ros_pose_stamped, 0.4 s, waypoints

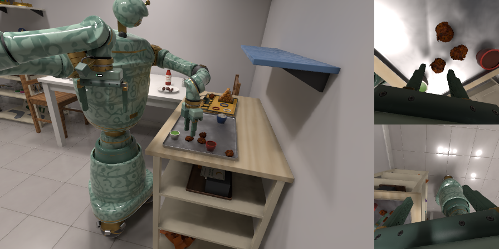R 363 -326 220, 0 0 -100, -82 -58 0, 110. L 510 -10 52, -1 0 -100, 84 -54 -1, 48. Base. Camera 852 -699 460, -42 80 -44, 86 50 8
right_pose: {position: {x: 0.3626, y: -0.3258, z: 0.2201}, orientation: {x: 0.889, y: -0.459, z: -0.002, w: 0.002}}
right_gripper: {position: 0.1100}
left_pose: {position: {x: 0.5098, y: -0.0104, z: 0.0515}, orientation: {x: -0.876, y: -0.482, z: 0.002, w: 0.002}}
left_gripper: {position: 0.0478}
base: {forward: 0.0000, left: 0.0000, turn_left: 0.000}

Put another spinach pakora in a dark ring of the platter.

right_pose: {position: {x: 0.3626, y: -0.3257, z: 0.2202}, orientation: {x: 0.889, y: -0.459, z: -0.001, w: 0.002}}
left_pose: {position: {x: 0.5108, y: -0.0121, z: 0.0309}, orientation: {x: -0.877, y: -0.481, z: 0.005, w: 0.002}}
base: {forward: 0.0000, left: 0.0001, turn_left: 0.000}
